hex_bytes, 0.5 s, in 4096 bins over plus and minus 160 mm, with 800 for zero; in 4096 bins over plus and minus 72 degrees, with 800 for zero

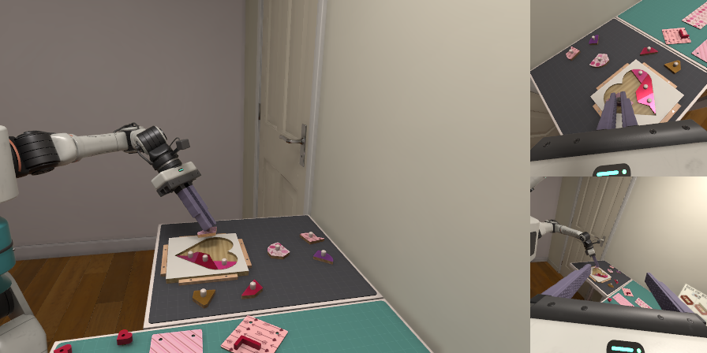R -468 116 334, 73 7 68, 67 -27 -69, 128. L -134 367 804, 59 77 -25, -38 -1 -93, 11. Base. Camera 435, 1 28 96, 100 -3 0

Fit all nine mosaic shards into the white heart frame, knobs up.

8008008008008008000007147FA88A8037FD80DFF1800800800
